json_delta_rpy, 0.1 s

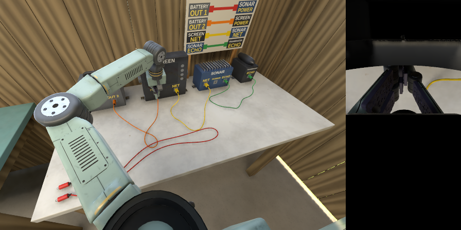R 818 -116 868, 22 0 -98, 0 -100 0, 0. Base. Head -17 47. Camera 232 -24 1321, 66 -20 -73, -30 -95 0

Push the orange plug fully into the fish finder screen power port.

{"arm": {"position": {"x": 2.1, "y": -0.3, "z": 0.4}}}
